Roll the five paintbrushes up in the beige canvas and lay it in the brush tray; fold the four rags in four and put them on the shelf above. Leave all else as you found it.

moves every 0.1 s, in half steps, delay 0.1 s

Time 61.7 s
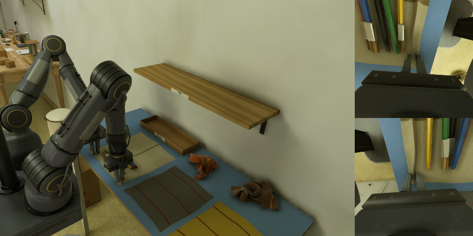C528 R449697462500600500575500566012e456570425 L411697507500600500425500434013e369579536

hold
L499510502500500500500
hold
hold
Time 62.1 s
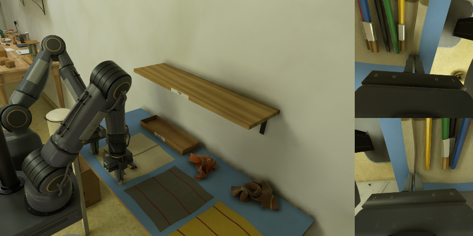C528 R449697462500600500575500566006e456570425 L411697507500600500425500434005e369579536

hold
hold
hold
hold
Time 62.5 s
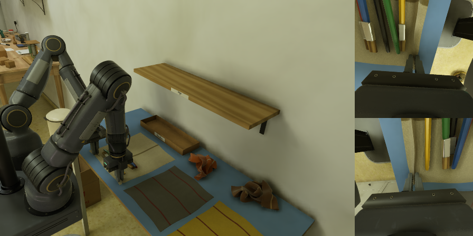C528 R449697462500600500575500566006e456570425 L411697507500600500425500434005e369579536

hold
hold
hold
hold
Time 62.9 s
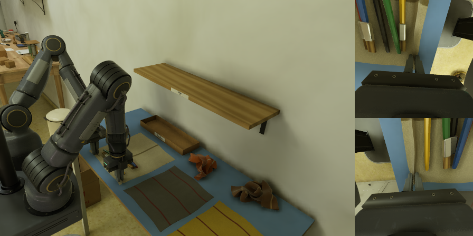C528 R449697462500600500575500566006e456570425 L411697507500600500425500434005e369579536

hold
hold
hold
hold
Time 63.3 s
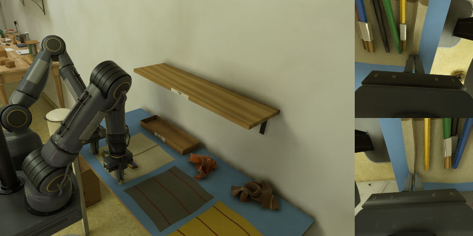C528 R449697462500600500575500566006e456570425 L411697507500600500425500434005e369579536

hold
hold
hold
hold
